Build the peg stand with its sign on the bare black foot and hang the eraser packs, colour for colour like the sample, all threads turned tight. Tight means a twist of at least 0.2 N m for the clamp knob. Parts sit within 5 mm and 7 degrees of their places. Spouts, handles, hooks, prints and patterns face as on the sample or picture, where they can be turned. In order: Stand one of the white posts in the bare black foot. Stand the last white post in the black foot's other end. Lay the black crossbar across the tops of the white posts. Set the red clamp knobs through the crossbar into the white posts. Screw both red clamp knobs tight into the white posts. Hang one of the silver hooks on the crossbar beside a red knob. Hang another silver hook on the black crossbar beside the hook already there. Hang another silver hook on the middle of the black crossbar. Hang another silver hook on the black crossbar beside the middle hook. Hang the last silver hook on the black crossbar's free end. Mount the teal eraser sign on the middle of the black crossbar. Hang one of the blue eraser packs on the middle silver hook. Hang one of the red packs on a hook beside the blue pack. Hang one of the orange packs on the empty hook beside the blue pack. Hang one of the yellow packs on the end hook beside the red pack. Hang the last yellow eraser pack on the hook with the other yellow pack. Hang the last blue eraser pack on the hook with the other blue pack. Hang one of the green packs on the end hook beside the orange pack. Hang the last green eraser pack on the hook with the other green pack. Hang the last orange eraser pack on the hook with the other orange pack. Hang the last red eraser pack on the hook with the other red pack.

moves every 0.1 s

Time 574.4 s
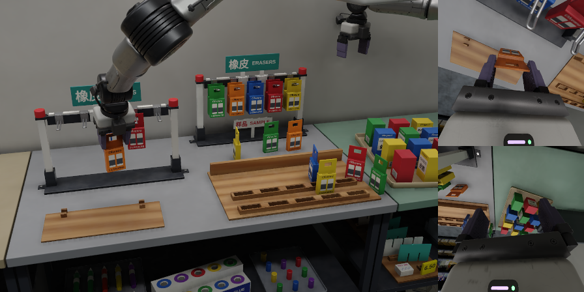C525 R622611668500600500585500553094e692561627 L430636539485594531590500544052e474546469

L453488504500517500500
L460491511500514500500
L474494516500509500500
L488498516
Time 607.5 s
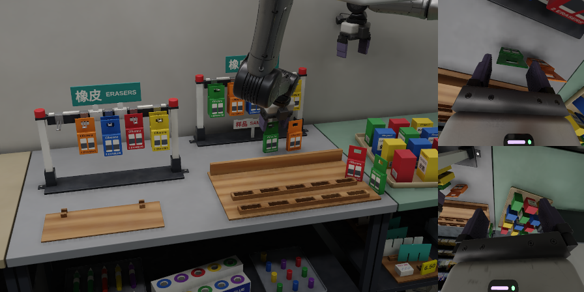C525 R622611668500600500585500553094e692561627 L548661622487594532593500536066e527593533

L500508500
hold
hold
L500500500
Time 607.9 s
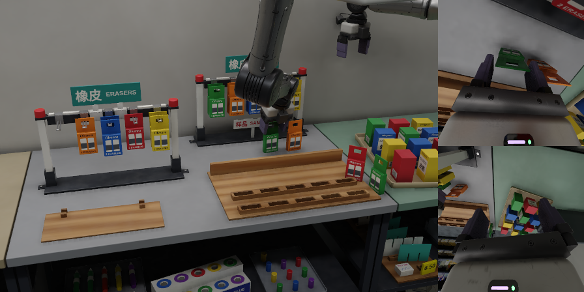C525 R622611668500600500585500553094e692561627 L548663622487594532593500536055e528593534

hold
L500499500
L500492500
L499484499500500500495
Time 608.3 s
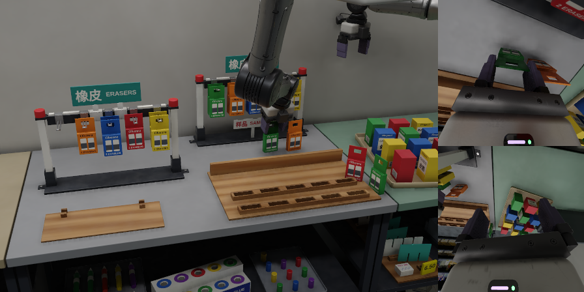C525 R622611668500600500585500553094e692561627 L548661622487594532593500536052e528594534

L494477495
L487474488
L474479475500501500500e471497471
L462486462e462494460
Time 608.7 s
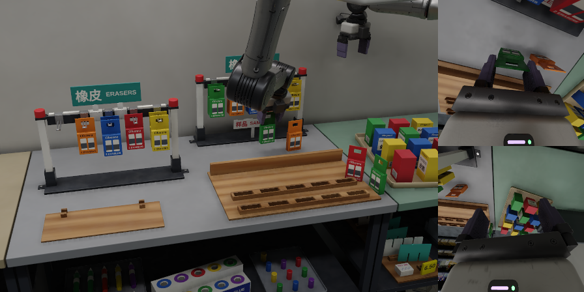C525 R622611669500600500585500553094e692561627 L543652616488594532593500536052e521593526

L453491455500502500500
L451493454
L450494456500501500500
L450494456500501500500
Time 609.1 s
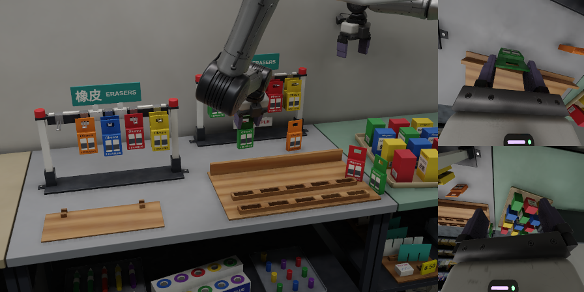C525 R622611668500600500585500553094e692561627 L523648597488594532594500534052e504587506

L449493456500501500500e459471459
L448493457500501500500e459466462
L447493459500501500500
L448494460500502500500
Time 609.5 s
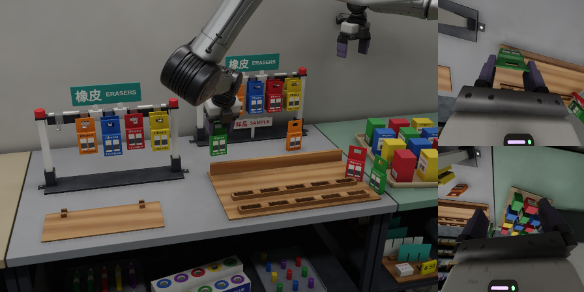C525 R622611668500600500585500553094e692561627 L501645579489594533595500532052e487574489

L447494460
L446493461500501500500
L445492463500501500500
L444493464
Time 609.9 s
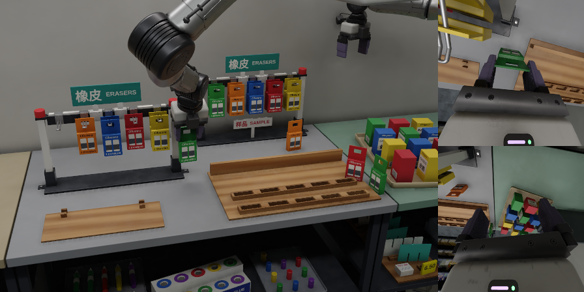C525 R622611668500600500585500553094e692561627 L478642562490594533595500530052e474555479

L443493465500501500500
L442493465500502500500
L441493466
L442492469499501501500
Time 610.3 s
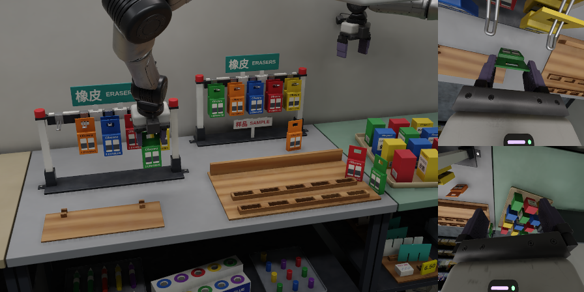C525 R622611668500600500585500553094e692561627 L453639547491594533596499528052e464537476

L446493473499501501500
L449493476500501500500
L450494478500501500500
L448494478500501500500e501501500
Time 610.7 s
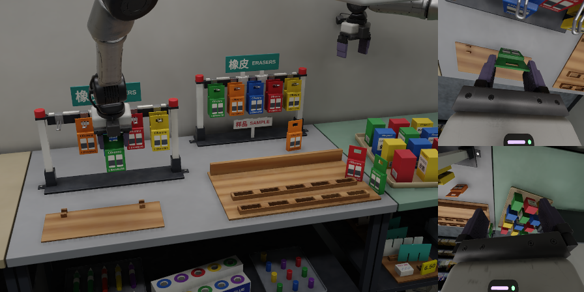C525 R622611668500600500585500553094e692561627 L431636537491594533596500527052e460528478

L446494480500502500500
L441493485
L441493496
L450495513500501500500
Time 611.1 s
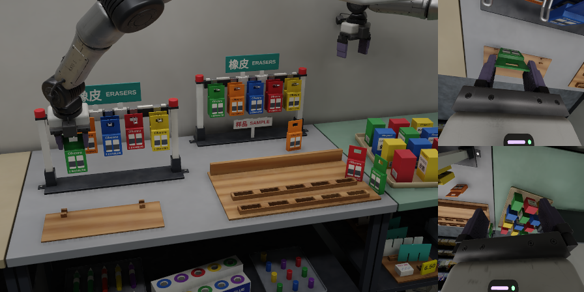C525 R622611668500600500585500553094e692561627 L406633531491594533597500525052e462537481

L464497527
L480499529
L491500521
L498500510
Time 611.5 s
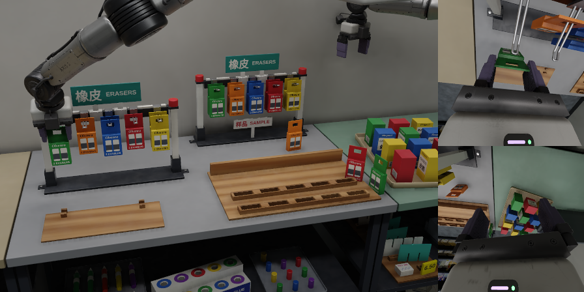C525 R622611668500600500585500553094e692561627 L396633540492594533597500524052e462545495

hold
L500500501
hold
hold
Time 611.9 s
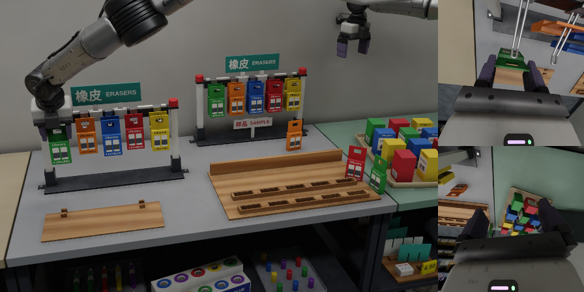C525 R622611668500600500585500553094e692561627 L396633541492594533597500524052e461546495

L499500505
L498501511
L498503514
L497504514
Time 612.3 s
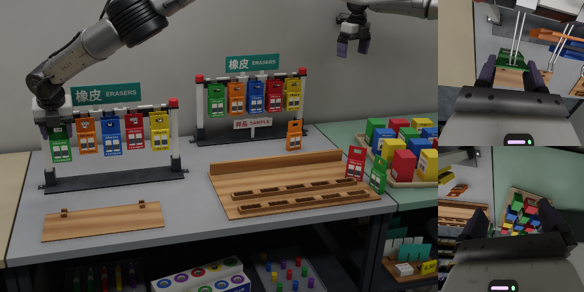C525 R622611668500600500585500553094e692561627 L395633545492594533597500524052e461547499

L497503515
L495501518
L495501519
L495501520
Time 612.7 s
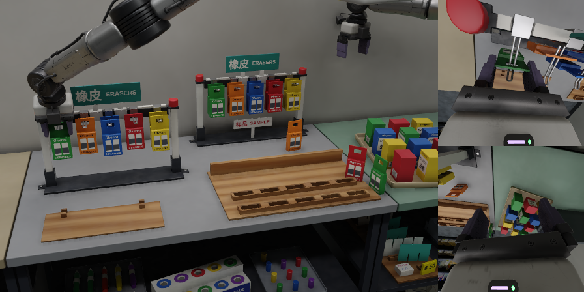C525 R622611668500600500585500553094e692561627 L393634552492594533597500524052e462550508

L496502516
L497503512
hold
hold
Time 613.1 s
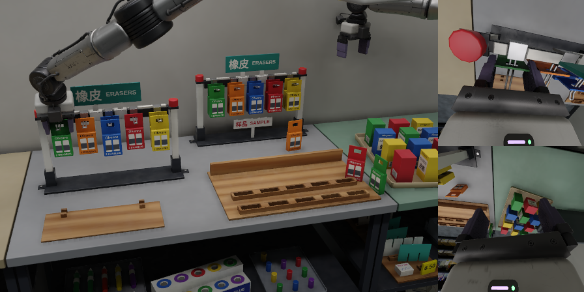C525 R622611669500600500585500553094e692561627 L392635557492594533597500524052e462551516

hold
L500500500
L500500501500500500510
L500500501500500500505
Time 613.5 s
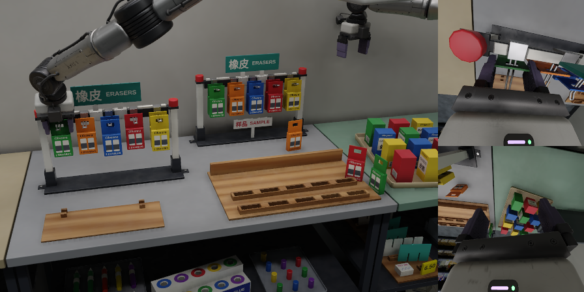C525 R622611668500600500585500553094e692561627 L392635557492594533597500524052e462551516

L500500500
hold
hold
hold
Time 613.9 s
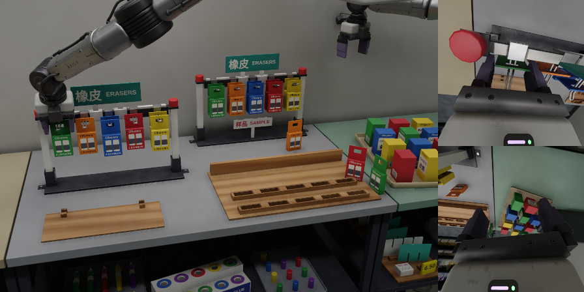C525 R622611668500600500585500553094e692561627 L392635557492594533597500524057e462551516

L500499500
L500492498
L501484497
L503476495500501500500
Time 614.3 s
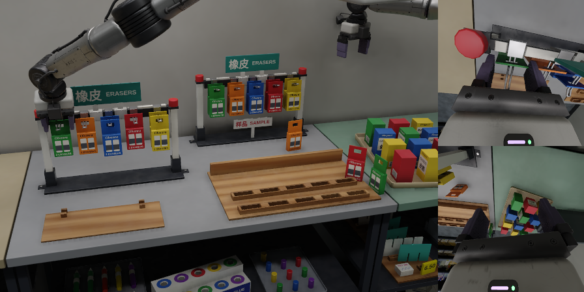C525 R622611668500600500585500553094e692561627 L392632557491594533597500524057e461549511

L510473495501502500503e492476460
L528479496501505500500
L547489498500508500500
L561499500500511500500
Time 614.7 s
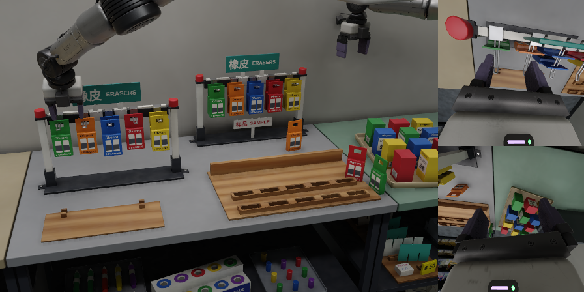C525 R621611668499600500585500553094e692561627 L400624555493594534598501519060e459538493

L566503501500512499500
L569505501500513499500
L570506502500513499500
L570506501501513499500
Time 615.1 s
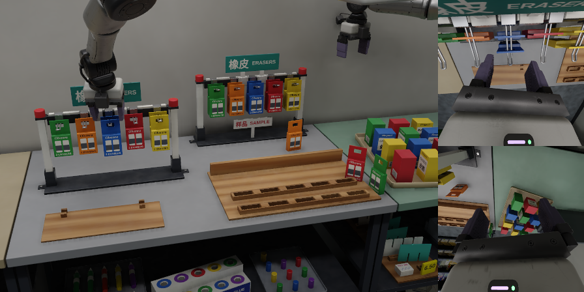C525 R622611668500600500585500553094e692561627 L432625556500594534600501500060e459529483

L569506501501513500500
L569506501500513500500
L569506502500513499500
L569507501500512499500
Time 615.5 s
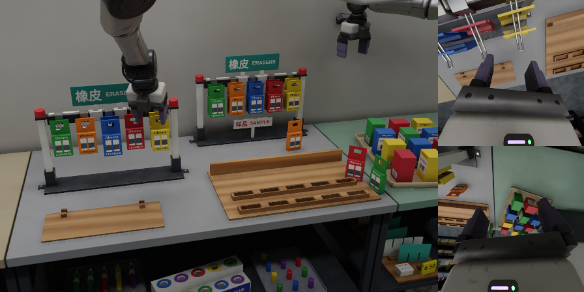C525 R622611668500600500585500553094e692561627 L461627556506594534598500481060e460529480

L569507501500512500500
L568506501500513500500
L568505501500513500500
L568505500500512499500
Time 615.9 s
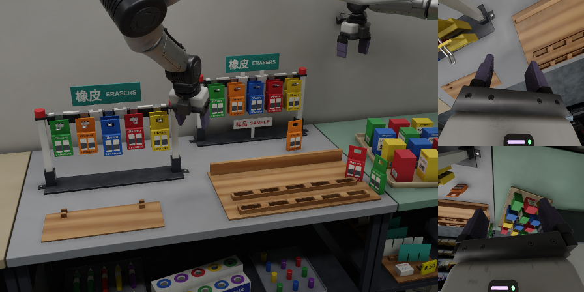C525 R622611668500600500585500553094e692561627 L490630556512594532593501463060e464538479

L569506500500512499500
L568506501500513500500
L568506501500513500500e522539506
L568506500500512500500e525539508
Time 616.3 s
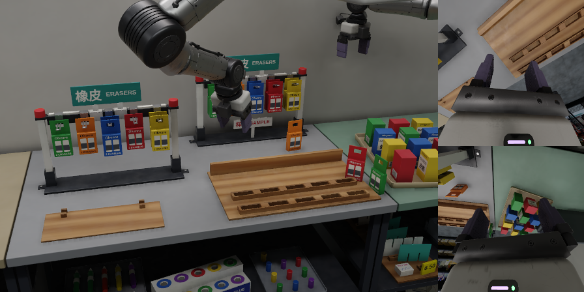C525 R622611668500600500585500553094e692561627 L519632556518594529585500447060e472553480

L568505500500512500500
L569505500500513500500
L568506501500513499500
L568506501500512499500
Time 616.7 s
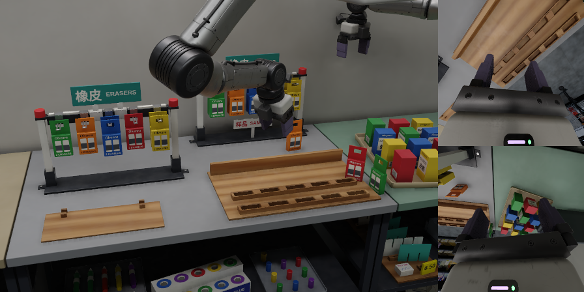C525 R622611668500600500585500553094e692561627 L548635556523594526574500432060e486571484

L568506500500512500500
L568505499499512500500
L568505500499513500500
L567505501500513500500
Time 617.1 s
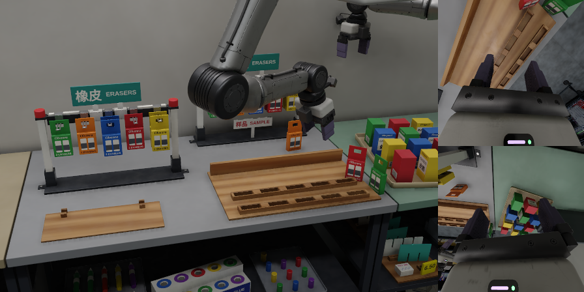C525 R622611668500600500585500553094e692561627 L577637556527594520560500420060e505585491

L567506500500512500500
L568507499500512500500
L567510500500512499500
L557517500500511499500
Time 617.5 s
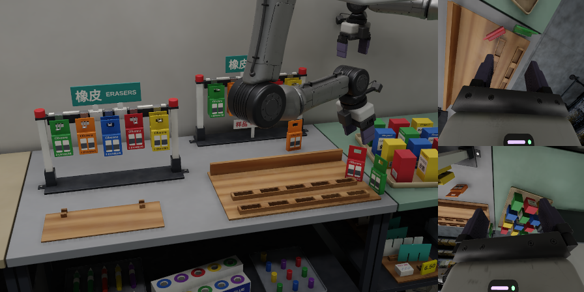C525 R622611668500600500585500553094e692561627 L603640557530594516547500412060e527593500

L544524500500508500500
L526525500500505500500
L511521500
L501512499
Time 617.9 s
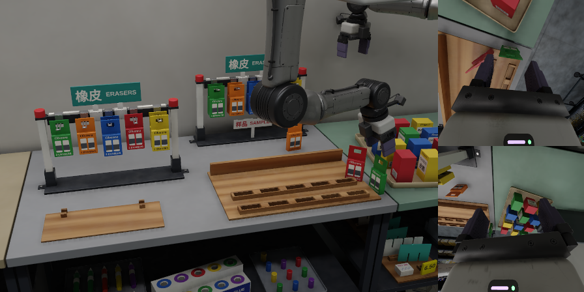C525 R622611668500600500585500553094e692561627 L619650557532594513537500407060e537595505

L500504499
hold
hold
L500507500
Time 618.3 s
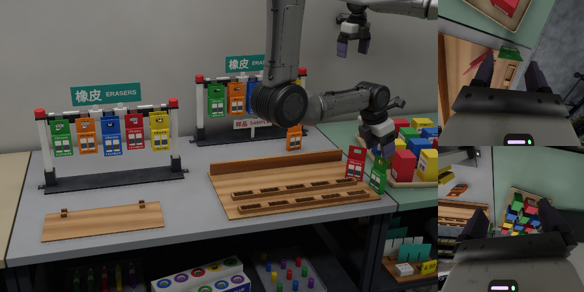C525 R622611668500600500585500553094e692561627 L619651557532594513537500407060e537595505

L500514500
L500519500
L499520500
L499519500
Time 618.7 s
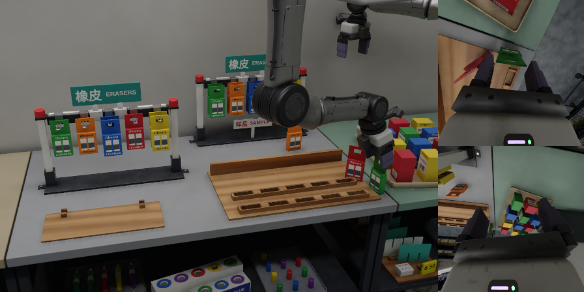C525 R622611668500600500585500553094e692561627 L619659556532594513537500407060e538595506

L500515500500500500489
L500509500
L500503500
hold
